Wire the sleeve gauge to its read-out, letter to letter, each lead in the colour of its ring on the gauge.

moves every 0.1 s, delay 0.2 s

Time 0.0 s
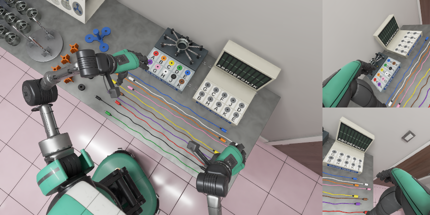C577 R553686254500600501583500556096t515488623i521606624m504606625r487607622l472604602e539676162 L476682325500600500417500444096t515512623i521394624m504394625r487393622l472396602e391687310

hold
R499497499 L499497499
R499491499e498493499 L499491499e503497501
R498483499e495484498 L498484498e504492501
R498476499501500499500e493477498 L498477498500500499500e503485500
R498473498e492475498 L497474499e503481499
R499472499e492475499 L499473499e505480499
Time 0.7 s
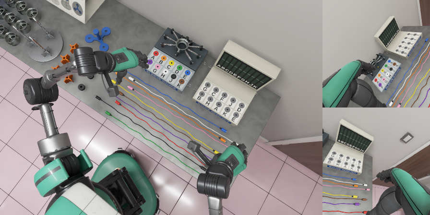C577 R552680254501600501583499556096t515488623i521606624m504606625r487607622l472604602e537670162 L476676325500600500417500444096t515512623i521394624m504394625r487393622l472396602e392684310

R500475500e492475500 L500475500501500500500e505480499
R500478501e492475499 L501477500e502479498
R500481500e493478498 L500480500e501480498
R500482499e494480499 L500482500e501483498
R500484499e495482499 L500484500e501485498
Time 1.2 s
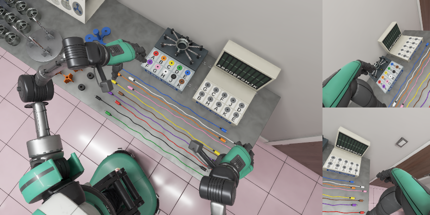C577 R552667253501600501583499556096t515488623i521606624m504606625r487607622l472604602e533657162 L475663325501600501417501444096t515512623i521394624m504394625r487393622l472396602e394673309

R500485500e496483499 L501485500e501485499
R500481500e495480500 L501481500e502483498
R500478500e494477500 L500478500e502480498
R500479500e493476500 L500478500e503480498
R501482500e494479500 L500481500e503483498
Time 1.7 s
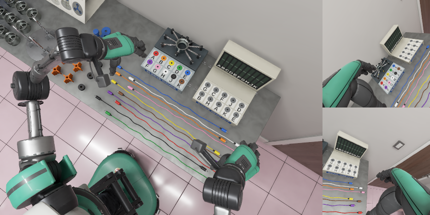C577 R552659253501600501583499556096t515488623i521606624m504606625r487607622l472604602e530649161 L476655325501600501417501444096t515512623i521394624m504394625r487393622l472396602e394667309

R501485501e496483500 L501485501499500500500e504486499
R501483501e496481501 L501483501e504485499
R501480501500500500500e495478500 L501481501e505483498
R501483500e496479500 L500483500500500501500e504485498
R501490500e498484499 L501489500e504490498
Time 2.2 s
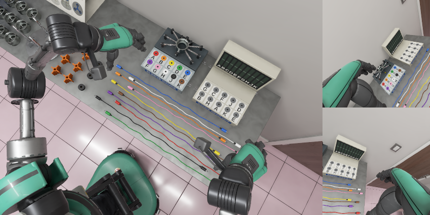C577 R552649254501600501583499556096t515488623i521606624m504606625r487607622l472604602e528639161 L476646325501600500417500444096t515512623i521394624m504394625r487393622l472396602e396658308

Le505497500
R501501500499500501500e500498500 Le503503501
hold
hold
hold
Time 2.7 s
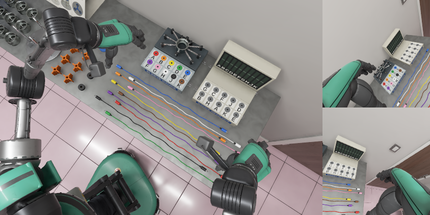C577 R553646254500600500583500556096t515488623i521606624m504606625r487607622l472604602e527633161 L476642325500600500417499444096t515512623i521394624m504394625r487393622l472396602e398655307

hold
B503499506
B510498517
B518497532
R503501503500500500500 B525496544
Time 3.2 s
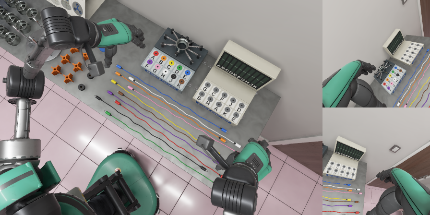C577 R552646255500600500582500557096t515488623i521606624m504606625r487607622l472604602e527632162 L475642325500600500418500443096t515512623i521394624m504394625r487393622l472396602e398655307

B531496553
B535495560
B537495564
R499499500 B537495565
B536495562
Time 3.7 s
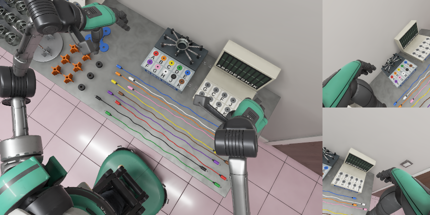C577 R552646284500600500571500570096t515488623i521606624m504606625r487607622l472604602e541632184 L463642339500600500429500430096t515512623i521394624m504394625r487393622l472396602e391655308

B532495556
B526496547
B520497535
B512498522
hold
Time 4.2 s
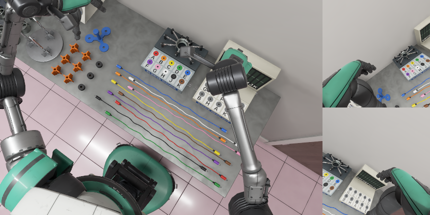C577 R544646315500600500556500583096t515488623i521606624m504606625r487607622l472604602e554632216 L447642352500600499444499417096t515512623i521394624m504394625r487393622l472396602e381654306

hold
hold
hold
hold
hold
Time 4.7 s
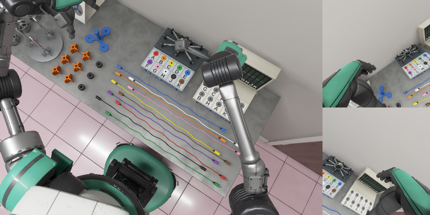C577 R542646317500600501554499584096t515488623i521606624m504606625r487607622l472604602e555632222 L443642352500600500446500416096t515512623i521394624m504394625r487393622l472396602e379654305

hold
hold
hold
hold
Li499500500m500510500r500504501
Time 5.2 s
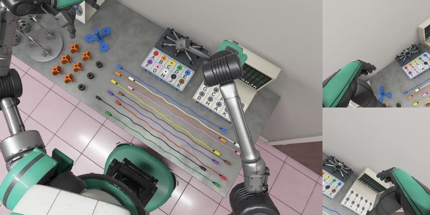C577 R542646318500600500554500584096t515488623i521606624m504606625r487607622l472604602e555632223 L444642353500600500446500416096t515512623i521394624m504394625r487393622l472396602e379654306

Li497500500m500534493r500524499l501512505
Li495500500m501555471r501558481l504543504
Li495500500m502550457r502560455l507563481
Lm502528461r503539449l506551456
Ll503523456
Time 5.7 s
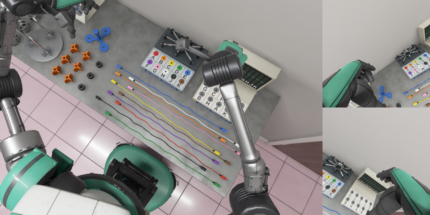C577 R542646318500600500554500584096t515488623i521606624m504606625r487607622l472604602e555632223 L444642353500600500446500416075t515512623i517395624m505448599r488449604l476438606e379654306

Lm501503492r501501488
L500500500m500500495l500499494
Lr500499496l500499497
Lm500499497
hold
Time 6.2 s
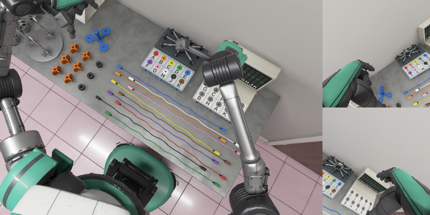C577 R542646318500600500554500584096t515488623i521606624m504606625r487607622l472604602e555632222 L444642353500600500446500416071t515512623i515395624m506457576r490460570l479462562e379654306

hold
Ri499500500m500495500r500499500
Ri497500500m500471496r500482501l500495503
Ri495500500m501446477r501452490l503467506
Ri495500500m502447460r502437461l507440489
Rm502468455r502455449l507442460
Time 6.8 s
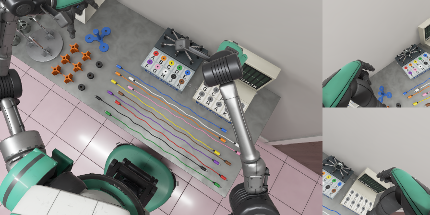C577 R542646318500600500554500584096t515488623i520606624m504597625r487602622l472604603e555632222 L444642353500600500446500416072t515512623i515395624m506456574r490459566l478461560e379654305

Rr501481459l502469454
Rl501494469
Rm500499496r501500496l501501491
Rr501500498l501500498
Rr501500498l501500498
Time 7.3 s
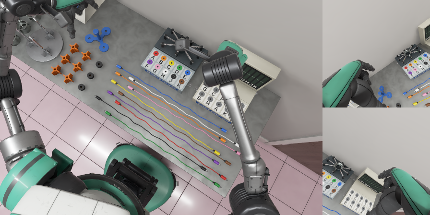C577 R542646318500600500554500584072t515488623i515605624m506544576r489540571l478539564e555632222 L444642353500600500446500416072t515512623i515395624m506456574r490459566l478461560e379654305

Rr500500498
Rr500500498
Rl500500499
Rr500500498
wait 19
R500500500
R498501501501500501500
R495504504502500504500
R491508507503499508500
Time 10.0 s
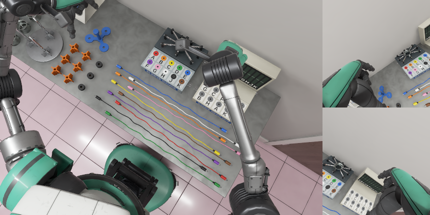C577 R542646318500600500554500584072t515488623i515605624m506543574r490540566l479539560e555632222 L444642353500600500446500416072t515512623i515395624m506456574r490459566l478461560e379654305

R486512510505499511500
R481515513507500515500e506511499
R475517515508500520500e507513498
R471517516509501525500e508516498
R466516517509502530500e508522500
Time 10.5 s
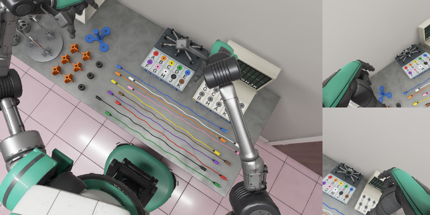C577 R535651323481598509553503585072t515488623i515605624m506543574r490540566l479539560e557636223 L444642353500600500446500416072t515512623i515395624m506456574r490459566l478461560e379654305

R463513516509503535500e509525499
R461509514509504540500e510528497
R462504512508506545500e510531496
R466498509505508549500e509533495
R472493507503509554500e509536492
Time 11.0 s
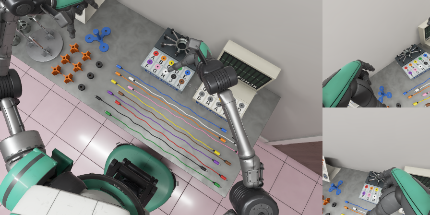C577 R514657332431568524550521584072t515488623i515605624m506543574r490540566l479539560e561647222 L444642353500600500446500416072t515512623i515395624m506456574r490459566l478461560e379654305

R481488505501511558500e509536489
R493485503498512562500e508537487
R507484502496512565500e506538486
R522488500494513568500
R536495498492513569500
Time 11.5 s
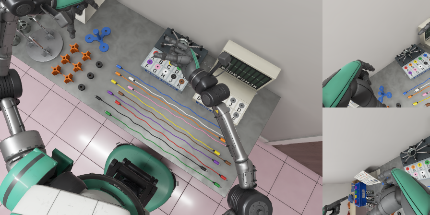C577 R504649336411482541523560577072t515488623i515605624m506543574r490540566l479539560e565664219 L444642353500600500446500416072t515512623i515395624m506456574r490459566l478461560e379655306

R548505496491513571500
R559517493491514571500
R565531489491516571500e499535475
R568545483492517570500e498532474
R567558476494519568500e497529473
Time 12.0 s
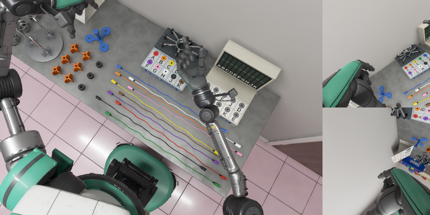C577 R530648335492423563459560569072t515488623i515605624m506543574r490540566l479539560e567682209 L444642353500600500446500416072t515512623i515395624m506456574r490459566l478461560e379655306

R564568468495521565500e496526471
R557574460496524560500e496523471
R550576452497527554500e496519471
R542576445498529549500e497515471
R534571439499530543500e497511472
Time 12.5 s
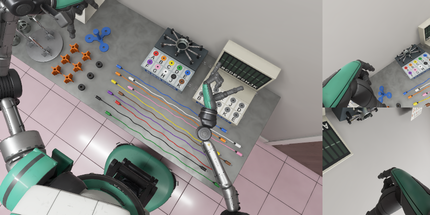C577 R568687317585484550450502587072t515488623i515605624m506543574r490540566l479539560e565698192 L444642353500600500446500416072t515512623i515395624m506456574r490459566l478461560e379655306

R526565436499530537500e497508473
R518557435498530530500e498505475
R513549435498530525500e498503478
R508542437498529521500e498502480
R504534441497527517500e499500482
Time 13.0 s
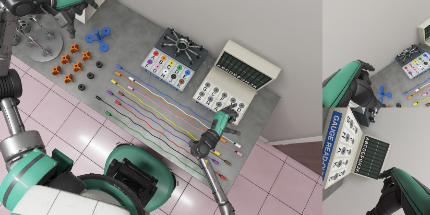C577 R580719286592538507498487599072t515488623i515605624m506543574r490540566l479539560e564701180 L444642353500600500446500416072t515512623i515395624m506456574r490459566l478461560e379654306

R501526446497524513500e499499484
R499521452497521509500e499499487
R498516459497518507500e499499489
R497511466497515505500e499499491
R497507474498512504500e500499494
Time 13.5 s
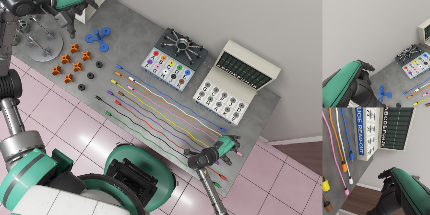C577 R580735257575559470541496591072t515488623i515605624m506543574r490540566l479539560e564700170 L444642353500600500446500416072t515512623i515395624m506456574r490459566l478461560e379654306

R498505482499508502500
R499503489499505501500
hold
hold
hold
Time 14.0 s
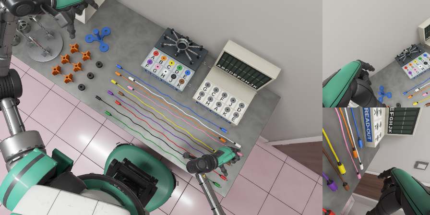C577 R579738246566562457555500584072t515488623i515605624m506543574r490540566l479539560e564700166 L444642353500600500446500416072t515512623i515395624m506456574r490459566l478461560e379655306

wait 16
R500498500t500502501i500494502 L502512494t500498501i500506502
R500495500t500507502i500487502 L504526488500500501500t500493502i500513502
R500493500t500512501i500484501 L505540484503500504500t500488501i500516501
R500494500t500513501i500488500 L507546482505500508500t500487501i500512500
R500499500t500510500i500491500 L508551482507500510500t500490500i500509500
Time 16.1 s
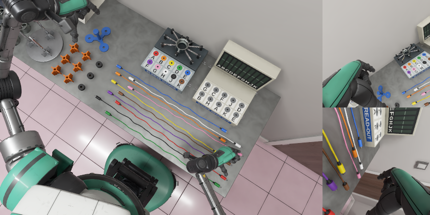C577 R579737246566562457555500584067t515490624i515599625m506543574r490540566l479539560e564700167 L445647350499600500446499416067t515510624i515401625m506456574r490459566l478461560e377657304

R500504500i500489500 L508552483507500511500i500511500
R500508500t500504499i500488500 L507552484507500511500i500512500
R500508500t500509500i500489500 L506552485506500511500t500498498i500511500
R500508500t500510500i500488500 L506553487506500510500t500493499i500512500
R500508500t500509500i500487500 L506553487507501510500t500490500i500512500e498509498
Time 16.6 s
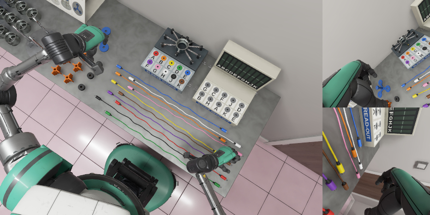C577 R579738246566562457555500584042t515504625i515579626m506543574r490540566l479539560e564700167 L448672342482598511446500416042t515496625i515421626m506456574r490459566l478461560e369663300

R500508500t500509500i500494500 L506553488507501511500t500489500i500506500e503511501
R500507500t500509500i500495500 L505553488507500511500t500489500i500505500e509513504
R500507500t500511500 L506554488507500511500t500489500e511520505
R500508500t500509500 L505554489507500511500t500489500e513523505
R500507500t500511498i501488497m500500499r500501499l500500499 L505553490507500510500t500498500i500503499e517523505
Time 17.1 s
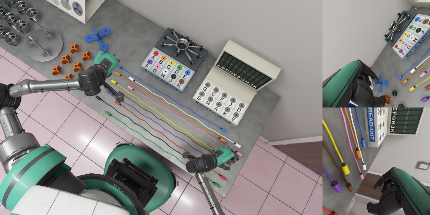C577 R579742246566562457555500584021t515518625i515566626m506543574r490540566l479539560e563701167 L450699336464591523446500416023t515483625i515434626m506456574r490459566l478461560e369669300

R499508499t500503499i500499499m500501500r500501500l500501500 L504555491507500511500t501491498i502511497m500500499r500500499l501500498
R500508500t500503500m500500501 L504555492507500511500t500498500i499500500m499500500r500501500l501500500
R500508500i499506501m500500501 L504554493507500511500t500496500i500497501
R500507500 L503551494507500510500t500498500i500499500
R500506500l500499500 L503547495507500510500t500498500i500498500
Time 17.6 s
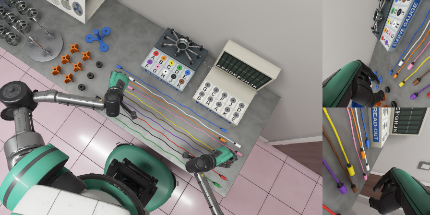C577 R579746246566562457555500584008t515529624i516561625m506544574r490541566l479539560e562702167 L451727331448579533446500416007t516472624i516442624m506456574r490460565l479461559e378682302

R500505500 L502540496507500510500i499498500m501500500e522519499
R500504500 L502531498506501510500r500499500
L501517499504501507500
hold
hold
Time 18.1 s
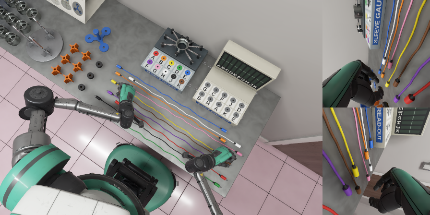C577 R579749246566562457555500584008t515530625i515563625m506544575r490541566l479539560e561703167 L452749330435563542445500416008t516470624i515437625m506456574r490460566l479461560e389693302

L500499500
R500502499 L500501500
R500513499 L501511498500500499500
R500525499 L501522497
R499526500 L500524497
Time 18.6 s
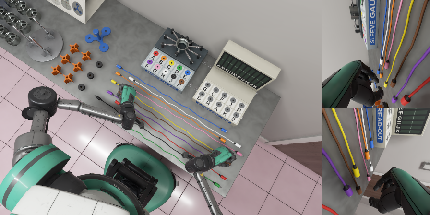C577 R579750246566562457555500584008t515530625i515563625m506544575r490541566l479539560e561703167 L452751329433561543445499416009t516470624i515437625m507456574r490460566l479461560e391694301

R499520500 L500519499
R499513500501500499500 L500514500
R500509499 L500509500
R500506499500500500500 L499505500
L500503500
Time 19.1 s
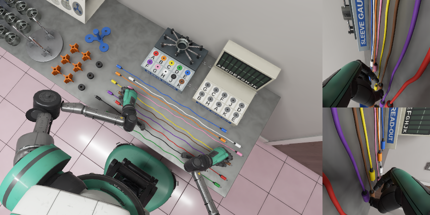C577 R579760246566561457555499583008t515530625i515563625m506544575r490541566l479539560e559707167 L452761329434561543445500416009t516470624i515437625m507456574r490460566l479461560e393698300

R500501500
hold
Rt501503500i500498501 Lt500498500i500502500
R500501500t501506500i501496501 Lt501495500i501504500
Ri501495500
Rt500506500i501493500 Lt501496500i501505500
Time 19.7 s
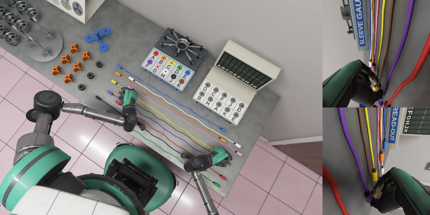C577 R579761246566561457555499583008t514531625i515563625m506544575r490541566l479539560e558707168 L452762329434561543445500416008t514470624i515437625m507456574r490460566l479461560e393699299

Rt500501499 Lt500496500i500506500
Rt501505498i501493498m500500499 Lt500496500i501506500
Rt502509497i502489496m500500497r500500497l500501498 Lt501498499i501504498
Rt502513496i503486494l501500497 Lt501494498i501508497m500500498r500500498l500500498
Rm500500497l501501497 Lt501490496i502512495m500500497r500500497
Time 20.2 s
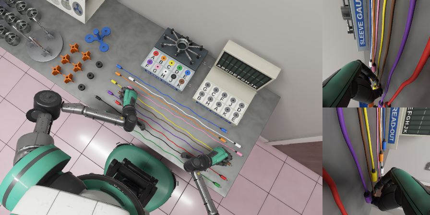C577 R579761246566561457555499584002t515534625i515560627m506544574r490541566l479539560e558707168 L452762329434561543445500416002t515466625i515440627m507456574r490460566l479461560e393699299

Rm500500497r499500497l501501497 Lt501489496m500500497l500500497
Rm500500497 Li502512496m500500497r500500497
Rm500500497r500500497l500500498 Lm500500497r500500497l501500497
Rm500500497r500500497l500500498 Lt501490497m500500497
Lm500500497r499500497l501499498
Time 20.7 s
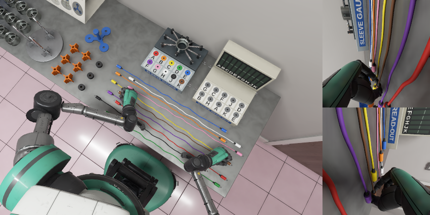C577 R579761246566561457555499583001t515536624i516560626m506544570r490541562l479540556e558707168 L452762329434561543445500416001t515465624i516441625m507456571r491460563l479461557e393699299

Rm500500497r500501497l500501498 Lm500500497l500500498
R499500499500500501500 L500499499m500500497r500500497l500500498
R499489500502500504500m500500497r500501498l500501498 L500487499498500497500
R500476501505501507500 L501473501496500493500t501491498i502510497m500500497r500499498l500499498
R502463504508501511500e514479490 L505459503493499488500t501495499i501506498e482478507
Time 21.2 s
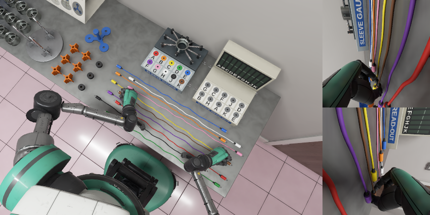C577 R579761246566562457555499583001t515536624i516559626m506544565r490541557l478541552e559707167 L452761328434562543445500416001t515465624i516441625m507456566r490460558l479460553e392698299

R503457507510501514500t501508498i501490498m500501498r499501499e515475490 L510453504491498484500m500500499r499498500e483476507
R503454511512502516500t501507498i500492498m500501500e514476492 L517450505490498483500m500500501l500500501e487478506
R503455515512502516500t501506498m500500501r500501501l500500501 L522453506490499483500t501493498i501507498e492482505
R503457520512501516500i500493498m500500503r500500502 L526457507490499483500t501495499i501505499m499500502r500500501e499487505
R504459524512501516500l501499502 L530461508490498483500e504489506
